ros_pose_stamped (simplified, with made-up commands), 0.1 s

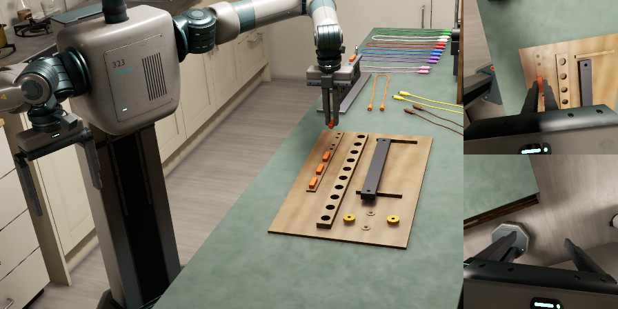R 457 -393 267, 0 0 -100, 0 -100 0, 128. L 382 470 94, 0 0 -100, 86 51 0, 13. Base. Camera 1668 -799 960, -73 50 -47, 61 78 -11
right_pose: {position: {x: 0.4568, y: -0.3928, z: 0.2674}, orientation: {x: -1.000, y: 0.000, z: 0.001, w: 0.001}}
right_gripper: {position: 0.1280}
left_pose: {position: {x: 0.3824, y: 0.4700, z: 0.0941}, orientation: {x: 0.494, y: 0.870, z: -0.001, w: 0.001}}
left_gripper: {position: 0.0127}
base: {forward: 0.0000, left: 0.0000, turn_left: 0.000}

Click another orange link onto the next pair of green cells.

right_pose: {position: {x: 0.4563, y: -0.3925, z: 0.2677}, orientation: {x: -1.000, y: 0.000, z: 0.001, w: 0.000}}
left_pose: {position: {x: 0.3461, y: 0.5180, z: 0.1246}, orientation: {x: 0.498, y: 0.867, z: -0.001, w: 0.001}}
left_gripper: {position: 0.0000}
base: {forward: 0.0000, left: 0.0000, turn_left: -0.001}
